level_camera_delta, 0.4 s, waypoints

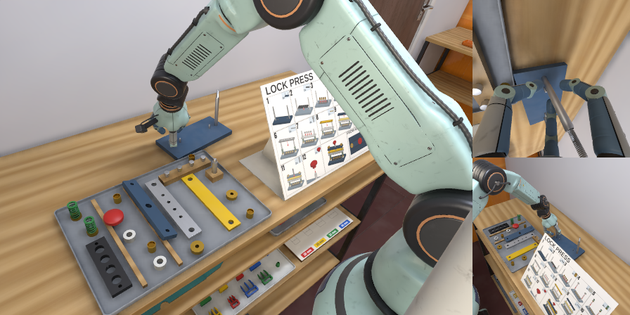R -139 544 741, -11 91 41, -24 -42 87, 32, tips 0 -24 146, 21 12 146, -21 13 146. Base. Camera 612, 6 64 77, 100 -9 0

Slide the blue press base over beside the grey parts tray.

R500501500500500500478t500511500i490494500m510494500 B500500500
